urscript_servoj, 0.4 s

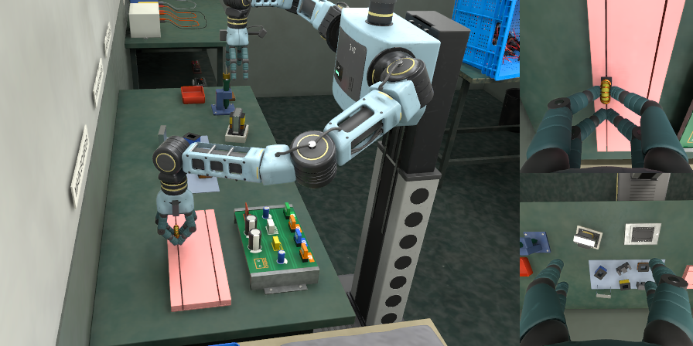R joints 116 85 -104 128 -81 98 133, 361 -322 277, 0 0 -100, 0 100 0, 112, tips 19 -66 131, 19 66 131, -19 66 131, -19 -66 131. L joints 61 28 -65 59 -117 86 -154, 582 225 66, 0 0 -100, -100 1 0, 7, tips 18 11 130, 19 -12 130, -19 -5 130, -19 5 130. Torso joints 745. Base. Camera 596 1181 826, -18 -83 -52, -98 19 4
servoj([2.0305, 1.4822, -1.8137, 2.2272, -1.4064, 1.7158, 2.3229]) # right
rq_move(0) # right
set_thumb([0.019, -0.066, 0.131]) # right
set_index([0.019, 0.066, 0.131]) # right
set_middle([-0.019, 0.066, 0.131]) # right
set_ring([-0.019, -0.066, 0.131]) # right
servoj([1.0733, 0.4833, -1.1355, 1.0338, -2.0356, 1.4991, -2.6855]) # left
rq_move(240) # left
set_thumb([0.018, 0.011, 0.130]) # left
set_index([0.019, -0.012, 0.130]) # left
set_middle([-0.019, -0.005, 0.130]) # left
set_ring([-0.019, 0.005, 0.130]) # left
set_torso([0.745])
set_base([0.000, 0.000, 0.0000])

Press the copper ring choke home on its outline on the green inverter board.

servoj([2.0311, 1.4828, -1.8131, 2.2293, -1.4059, 1.7164, 2.3245]) # right
servoj([1.0296, 0.6099, -1.1184, 1.2262, -2.0128, 1.5232, -2.6321]) # left
rq_move(255) # left
set_thumb([0.018, -0.007, 0.121]) # left
set_index([0.019, 0.015, 0.115]) # left
set_middle([-0.019, 0.021, 0.113]) # left
set_ring([-0.019, -0.020, 0.113]) # left
